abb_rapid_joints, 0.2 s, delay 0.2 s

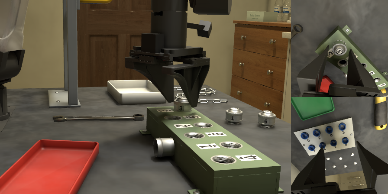R joints 1 25 75 80 89 -2, 397 -296 117, 0 1 -100, -4 100 1, 75. L joints 27 17 99 64 91 -114, 399 171 61, 1 1 -100, 63 -78 0, 47. Camera 216 -499 206, 17 96 -20, 99 -17 2
T_ROB_R: MoveAbsJ [0.7,24.6,75.4,80.2,89.4,-1.6], vmax, fine, tool0;
T_ROB_R: g_MoveTo 75.0;
T_ROB_L: MoveAbsJ [27.4,16.6,99.2,64.1,90.6,-113.5], vmax, fine, tool0;
T_ROB_L: g_MoveTo 46.6;

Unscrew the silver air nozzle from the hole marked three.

T_ROB_L: MoveAbsJ [27.2,16.5,100.5,62.7,90.4,-115.4], vmax, fine, tool0;
